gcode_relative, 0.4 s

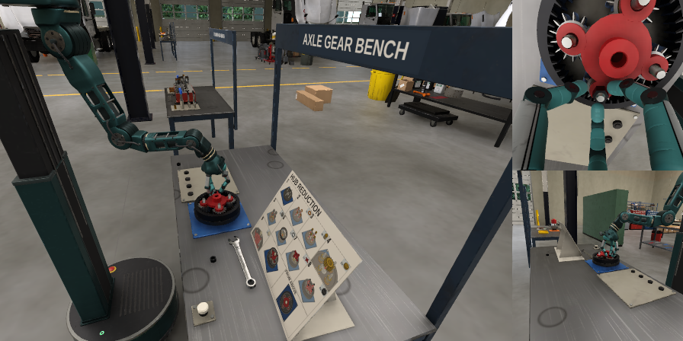R 502 -158 89, 0 1 -100, -98 22 0, 30, tips 0 -24 153, 20 12 152, -19 11 152. Base. Camera 344 -1101 708, 30 82 -49, 94 -33 2

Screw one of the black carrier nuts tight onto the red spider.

G91 G1 X-0.2 Y0.1 Z7.3 A-0.2 B-0.1 C11.6 S28.2
M100 (thumb) 0.0 2.8 -0.1
M100 (index) -3.2 -2.1 0.2
M100 (middle) 1.3 -0.7 -0.2
M100 (base) 0.1 0.0 0.0
